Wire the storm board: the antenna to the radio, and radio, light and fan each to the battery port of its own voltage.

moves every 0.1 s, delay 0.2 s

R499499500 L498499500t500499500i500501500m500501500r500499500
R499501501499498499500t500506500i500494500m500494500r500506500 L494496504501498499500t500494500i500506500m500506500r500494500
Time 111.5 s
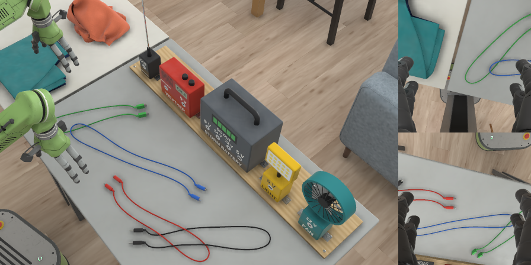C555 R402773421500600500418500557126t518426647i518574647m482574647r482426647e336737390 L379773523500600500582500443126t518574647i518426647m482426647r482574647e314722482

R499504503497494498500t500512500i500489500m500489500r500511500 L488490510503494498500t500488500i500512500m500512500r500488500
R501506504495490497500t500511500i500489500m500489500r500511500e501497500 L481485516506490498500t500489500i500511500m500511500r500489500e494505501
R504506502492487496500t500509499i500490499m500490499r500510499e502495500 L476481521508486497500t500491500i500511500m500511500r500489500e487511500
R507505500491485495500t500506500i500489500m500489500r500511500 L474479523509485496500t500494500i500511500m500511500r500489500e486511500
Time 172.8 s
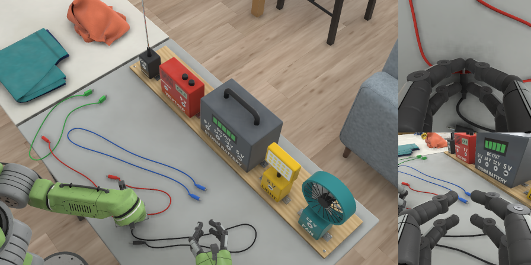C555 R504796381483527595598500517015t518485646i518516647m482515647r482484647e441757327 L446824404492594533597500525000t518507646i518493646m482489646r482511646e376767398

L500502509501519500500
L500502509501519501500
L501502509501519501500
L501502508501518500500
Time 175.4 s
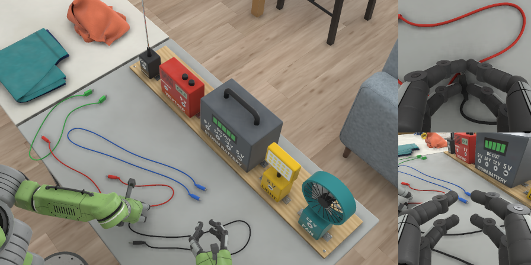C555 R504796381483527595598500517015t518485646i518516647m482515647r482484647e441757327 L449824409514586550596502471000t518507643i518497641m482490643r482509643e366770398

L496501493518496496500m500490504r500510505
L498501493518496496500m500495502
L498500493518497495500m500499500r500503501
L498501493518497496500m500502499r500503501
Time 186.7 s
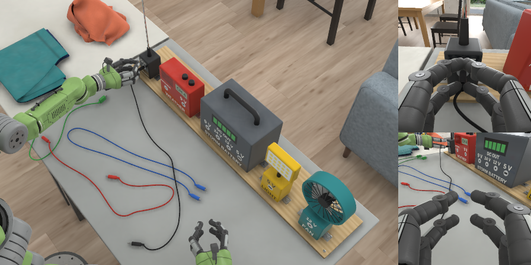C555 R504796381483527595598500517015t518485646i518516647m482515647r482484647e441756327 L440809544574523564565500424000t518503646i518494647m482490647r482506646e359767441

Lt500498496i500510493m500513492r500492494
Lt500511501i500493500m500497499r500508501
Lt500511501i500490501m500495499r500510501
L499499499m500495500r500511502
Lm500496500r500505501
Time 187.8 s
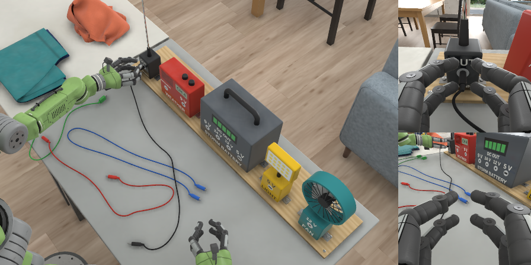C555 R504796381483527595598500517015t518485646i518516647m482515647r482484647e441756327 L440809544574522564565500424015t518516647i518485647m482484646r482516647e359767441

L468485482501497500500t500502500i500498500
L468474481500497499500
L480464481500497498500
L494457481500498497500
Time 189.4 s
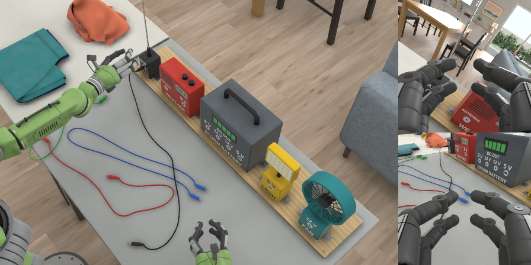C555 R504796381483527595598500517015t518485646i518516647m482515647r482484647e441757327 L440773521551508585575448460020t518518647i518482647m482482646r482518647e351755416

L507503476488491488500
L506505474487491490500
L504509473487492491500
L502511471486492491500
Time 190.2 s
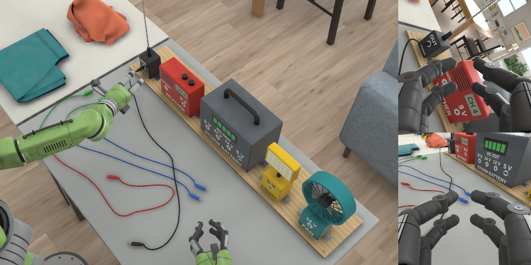C555 R504796381483527595598500517015t518485646i518516647m482515647r482484647e441757327 L445779500534527590560420501020t518518647i518482647m482482646r482518647e353753412

L500519465484491497500
L502519464484491498500
L504519463484491498500
L504519462483491498500
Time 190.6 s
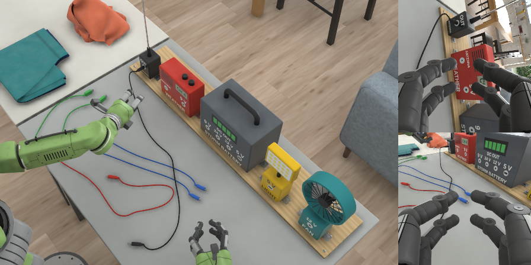C555 R504796381483527595598500517015t518485646i518516647m482515647r482484647e441757327 L445787485525545586552419527020t518518647i518482647m482482646r482518647e355751410

L504518460483491499500
L503517458483491501500
L502516457483490502500
L502514456484490502500
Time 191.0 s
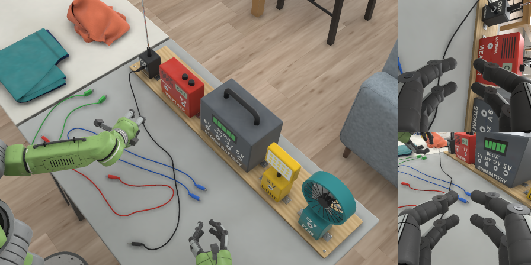C555 R504796381483527595598500517015t518485646i518516647m482515647r482484647e441757327 L447797465514566574543429556020t518518647i518482647m482482646r482518647e363749408

L501513454484490503500
L500511453484490504500
L499509452484490504500
L498507451485490504500
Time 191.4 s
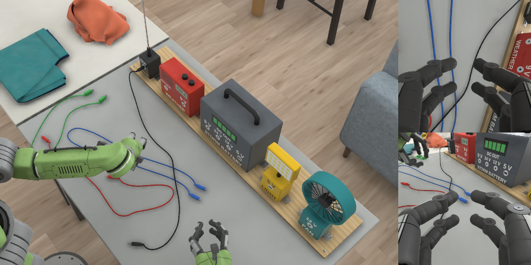C555 R504796381483527595598500517015t518485646i518516647m482515647r482484647e441757327 L448804444501582557536446576020t518518647i518482647m482482646r482518647e371747406

L497505450485490506500
L498503450485490506500
L498501450486490506500
L497499450486490507500
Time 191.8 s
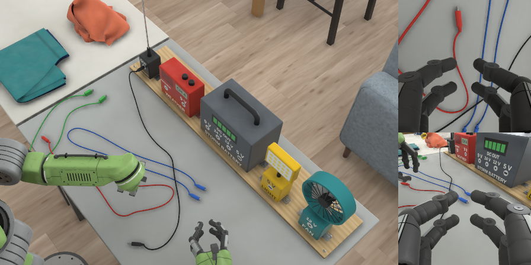C555 R504796381483527595598500517015t518485646i518516647m482515647r482484647e441757327 L447807422488592537526467591020t518518647i518482647m482482646r482518647e379744403

L497497450486491508500
L499496451487492508500
L502495454489493507500
L505497458491495505500
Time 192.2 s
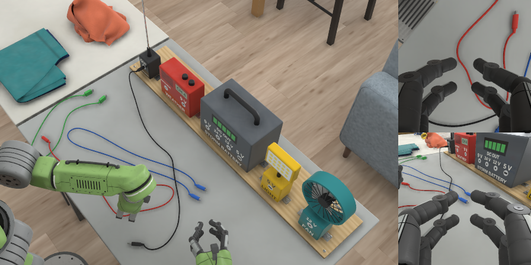C555 R504796381483527595598500517015t518485646i518516647m482515647r482484647e441757327 L446807399473595516515488598020t518518647i518482647m482482646r482518647e387741399

L507504472494498503500
L506510486
L503508496
L500503500499500499500
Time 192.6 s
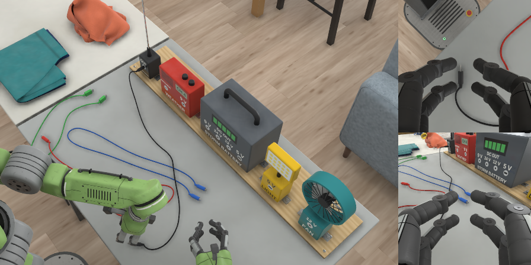C555 R504796381483527595598500517015t518485646i518516647m482515647r482484647e440757327 L448808383466594504510499600020t518518647i518482647m482482646r482518647e395741395

hold
hold
hold
hold
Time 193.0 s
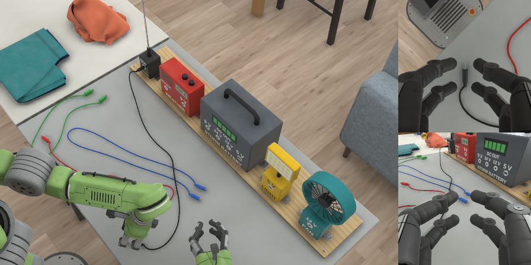C555 R504796381483527595598500517015t518485646i518516647m482515647r482484647e440757327 L449809382466594503510500600020t518518647i518482647m482482646r482518647e395741395

L499512501500499500500
L499525502501498500500
L499530502
L499528501
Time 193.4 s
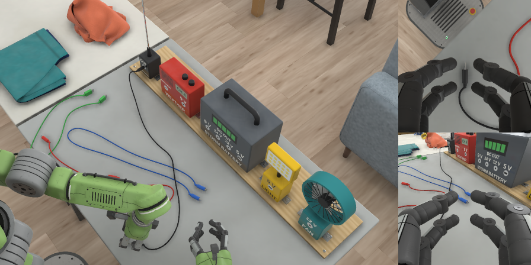C555 R504796381483527595598500517015t518485646i518516647m482515647r482484647e441757327 L449815382466594503508500600020t518518647i518482647m482482646r482518647e395745395

L498521500500499500500
L498513500
L499506500
hold
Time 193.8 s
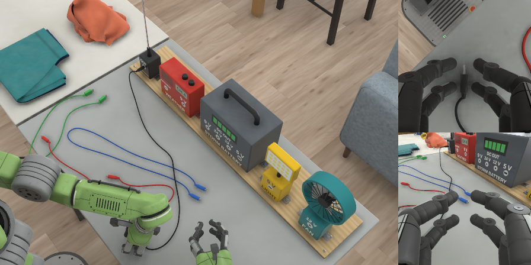C555 R504796381483527595598500517015t518485646i518516647m482515647r482484647e440757327 L449824382465594503507500600020t518518647i518482647m482482646r482518647e396749395

hold
Lr500501500e498506501
Lm500499501
hold
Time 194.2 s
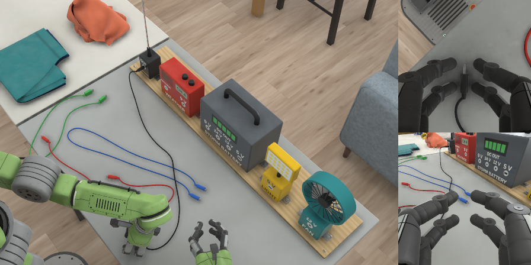C555 R504796381483527595598500517015t518485646i518516647m482515647r482484647e441757327 L449824382466594503507500600020t518518647i518482647m482482646r482517646e396750395

Lt500497500i500503500m500501501r500499501
Lt500495500i500505500m500504501r500496501
Lt500495500i500505500
L498502501t500495500i500506500m500505500r500495500
Lt500495500i500506500m500506500r500494500
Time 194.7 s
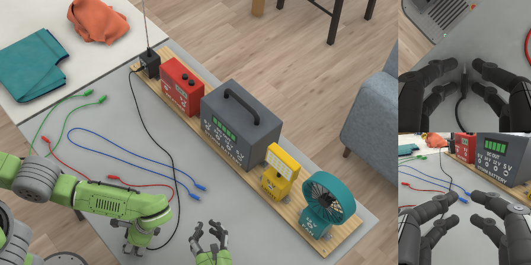C555 R504796381483527595598500517015t518485646i518516647m482515647r482484647e441757327 L449824382466594503507500600013t518515647i518485647m482484647r482517647e396751395

Lt500495500i500506500m500505500r500494500
Lt500495500i500506500m500505500r500494500
Lt500495500i500505500m500500499r500499500
Lt500496498i500508496m500509496r500491496
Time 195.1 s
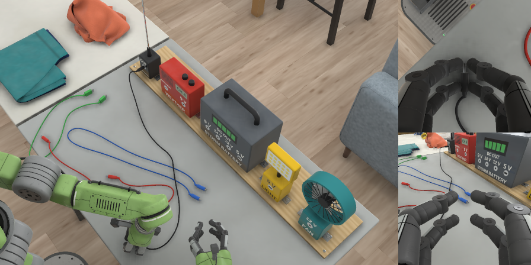C555 R504796381483527595598500517015t518485646i518516647m482515647r482484647e441757327 L449824382466594503507500600000t518508647i518492647m482488647r482512647e396750395

Lt500489493i500518489m500520490r500480490
Lt500495496i500510494m500512495r500488495
Lt500499499i500502498m500505498r500495498
Li500501499m500505499
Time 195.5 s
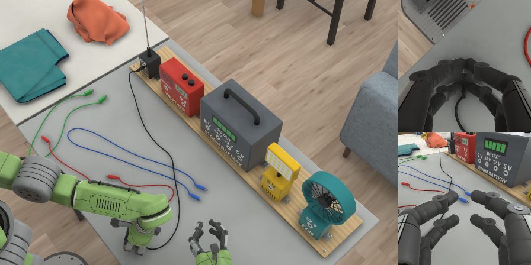C555 R504796381483527595598500517015t518485646i518516647m482515647r482484647e441757327 L449824382466594503507499600000t518506646i518495646m482489646r482511646e396751395

L497502501500501500500t500499499
L496502501500505500500
L495502502500510500500
L494502503500514501500i500503499
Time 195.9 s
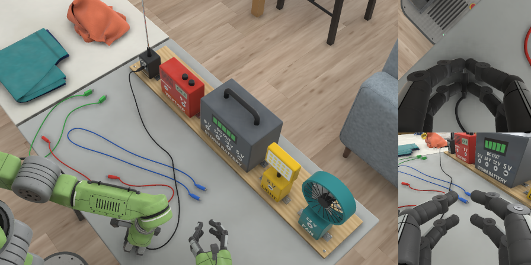C555 R504796381483527595598500517015t518485646i518516647m482515647r482484647e441757327 L449824382467594504510500599000t518507646i518494646m482489646r482511646e396751395

L493502503500517501500
L493502504500519501500
L493502505501519501500t500498500i500503499
L494502505501519501500
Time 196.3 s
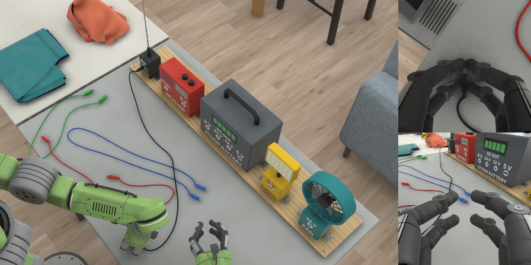C555 R504796381483527595598500517015t518485646i518516647m482515647r482484647e441757327 L448824383468594510530500595000t518508645i518494646m482490646r482512646e394750394

L494502505500519501500
L495502506500519501500
L495502506501519501500t500498499
L496502507501519501500
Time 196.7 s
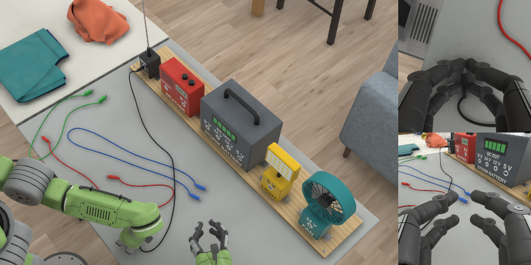C555 R504796381483527595598500517015t518485646i518516647m482515647r482484647e441757327 L447824385472594518555500583000t518507646i518494646m482489646r482512646e392750393

L496502507501519501500
L497501507501519500500
L497502507501519500500
L498502508500519501500
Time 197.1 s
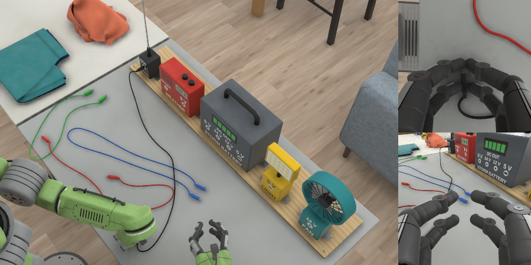C555 R504796381483527595598500517015t518485646i518516647m482515647r482484647e441757327 L447824388478594526576500565000t518507646i518494646m482490646r482512646e388750392

L499501508500519501500
L499501508501519500500
L500502508501519500500
L500502508501519501500
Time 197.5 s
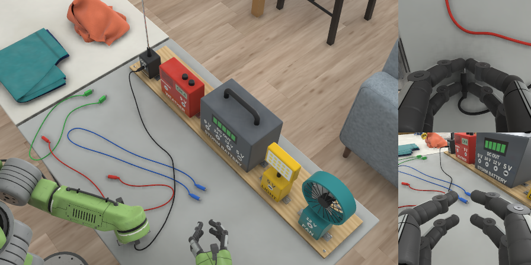C555 R504796381483527595598500517015t518485646i518516647m482515647r482484647e441757327 L448824391488594531593500538000t518507646i518494646m482489646r482512646e382751393

L501501508501520501500
L502501508501519500500
L502501509500519500500
L503501509500519500500
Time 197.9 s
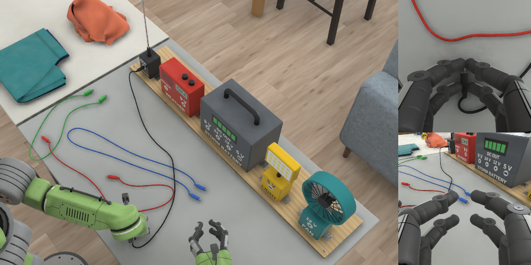C555 R504796381483527595598500517015t518485646i518516647m482515647r482484647e441757327 L449824394495594534599500513000t518507646i518494646m482489646r482512646e379751394

L503501508501519500500
L504501508501519500500
L504501508501519500500
L505501508501519500500
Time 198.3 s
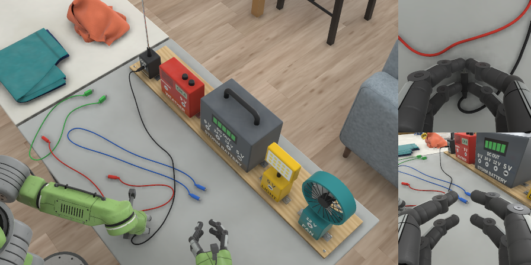C555 R504796381483527595598500517015t518485646i518516647m482515647r482484647e441757327 L451824397506594534598500482000t518507646i518494646m482489646r482512646e374753396

L505501508500519500500
L505501508500518500500
L505501507500516500500
L504501505501513500500
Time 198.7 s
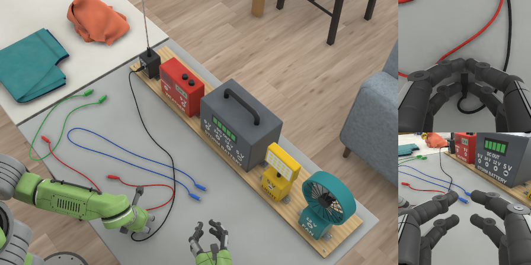C555 R504796381483527595598500517015t518485646i518516647m482515647r482484647e441757327 L454824400515594531590500456000t518507646i518494646m482489646r482512646e371753398

L502501504501509499500
Lt500501500i500500499m500502499r500497499
L499501501500501500500t500507501i500493501m500497500r500502500
Lt500510501i500489501m500493500r500506500
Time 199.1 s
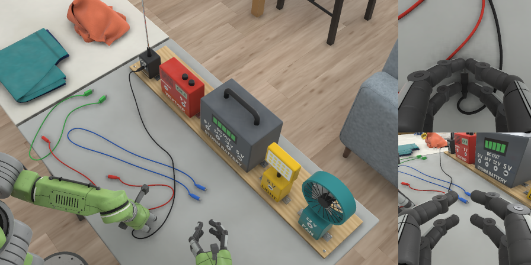C555 R504796381483527595598500517015t518485646i518516647m482515647r482484647e441757327 L456824402519594529583500444000t518508646i518494646m482489646r482512646e369754399

L498501501i500490501m500493500r500506500
L498501501m500493501r500507501
Li500497500m500494501r500506501
Lm500494501r500505501
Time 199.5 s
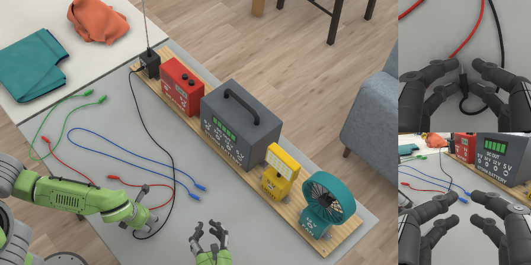C555 R504796381483527595598500517015t518485646i518516647m482515647r482484647e441757327 L456825402519594529583500444018t518517647i518483647m482484646r482516646e370754399

Lr500505501
Lm500496501
Lr500504502
Lm500497502r500503502
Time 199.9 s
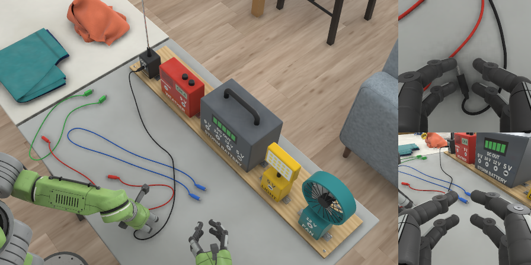C555 R504796381483527595598500517015t518485646i518516647m482515647r482484647e441757327 L456824402519594529583500444019t518518647i518482647m482481646r482518646e370754399

hold
L498501500501500500500t500498500i500502500m500500501r500500501
L497501499504499498500t500497499i500504499m500503499r500497499
L496500497508498496500t500489496i500514495m500514495r500486495
L496499495513497493500t500483492i500523489m500524489r500476489
L496498494516497492500t500503501i500497501m500499501r500501501
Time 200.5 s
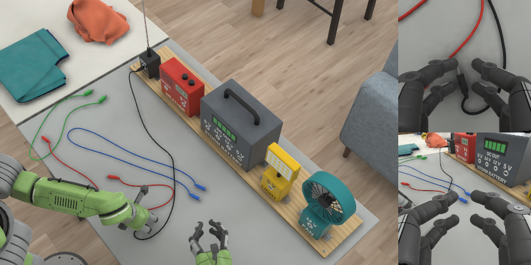C555 R504796381483527595598500517015t518485646i518516647m482515647r482484647e441757327 L456824401521592534584501446009t518513646i518487645m482485645r482514645e369754398

L495498494516496491500m500494503r500507503
L495498494516496491500m500494504r500508504
L496499494517496491500m500497502r500504502
L496500493517496491500
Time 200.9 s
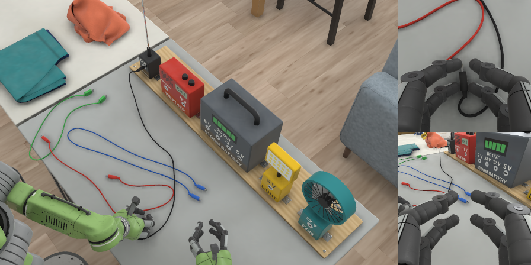C555 R504796381483527595598500517015t518485646i518516647m482515647r482484647e441757327 L455823399529578556587502451013t518515646i518486646m482484647r482515646e367757394

L496501493516496491500m500501499
L496501494516496492500
L496501494516496492500
L496502494516496492500
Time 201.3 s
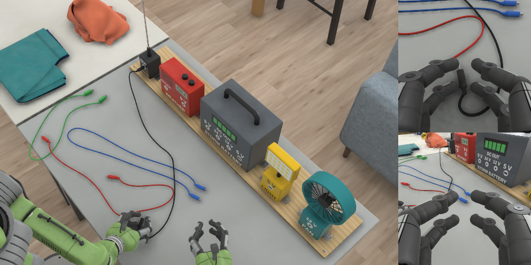C555 R504796381483527595598500517015t518485646i518516647m482515647r482484647e441757327 L454823397534557575590503457015t518516647i518485646m482484647r482516647e370759387

L496503495515496492500
L497504496513496492500
L497504497510497495500
L497504498507498497500
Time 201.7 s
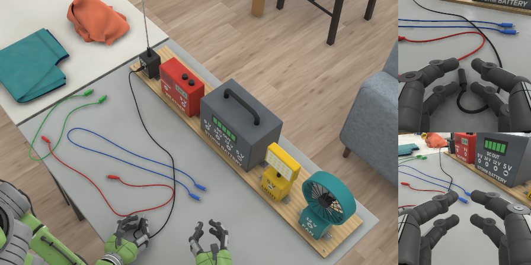C555 R504796381483527595598500517015t518485646i518516647m482515647r482484647e441757327 L453823395535534587593500463015t518516647i518485646m482484646r482516647e378761378

hold
Lr500501499
L498503501
Lm500501500
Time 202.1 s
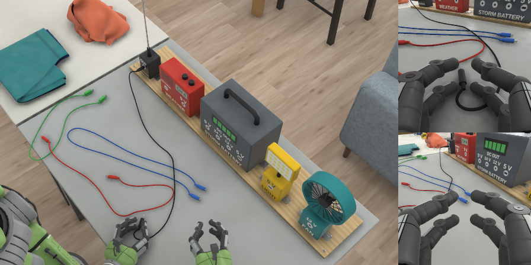C555 R504796381483527595598500517015t518485646i518516647m482515647r482484647e441757327 L453823394535526590593499464015t518516647i518485646m482484647r482516647e381761375

hold
hold
Lr500500501
L497503502t500497500i500501501m500503500r500499501e497504503
Lt500495500i500504501m500505500r500496501e496505503
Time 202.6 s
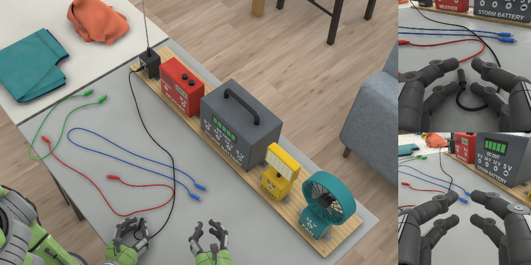C555 R504796381483527595598500517015t518485646i518516647m482515647r482484647e441757327 L453823394535526590593500464015t518516647i518485646m482484647r482516646e381761375

Lt500495500m500505500r500495500
Lt500495500i500506500m500506500r500494500
Lt500495500i500506499m500507499r500493499
Lt500495500i500506499m500508499r500493499
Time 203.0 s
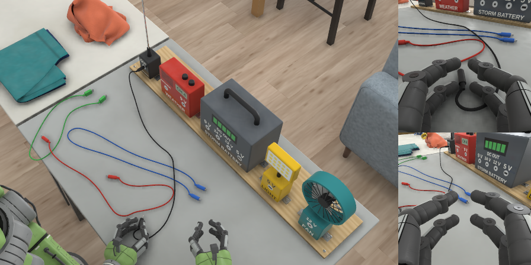C555 R504796381483527595598500517015t518485646i518516647m482515647r482484647e441757327 L452823394535527590593500464005t518510647i518489647m482485648r482513647e380762375

Lt500495500i500505500m500508499r500493499
Lt500495500i500505500m500509499r500494500
Lt500494499i500506499m500509498r500494499
Li500508499m500510498r500499499
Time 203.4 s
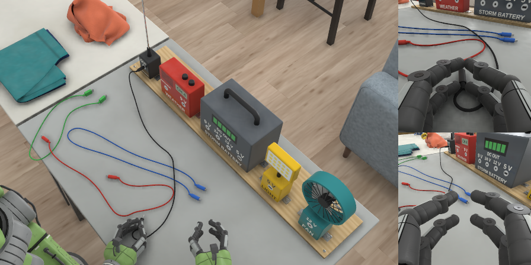C555 R504796381483527595598500517015t518485646i518516647m482515647r482484647e441757327 L452823394535527590593500464000t518506647i518492647m482487649r482508647e380762375

Lt500495499m500511498
hold
Lm500509497
L500504503t500489495i500515493m500516493r500488495
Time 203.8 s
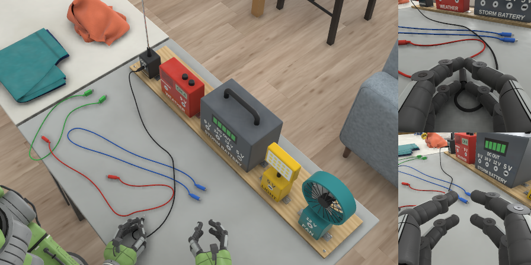C555 R504796381483527595598499517015t518485646i518516647m482515647r482484647e441757327 L452823394534527590593500464000t518505649i518493649m482489650r482509648e380762375

Lt500482490i500526486m500526486r500477489
Lt500475485i500536477m500536478r500468481
Lt500474484i500538474m500538476r500466479
hold
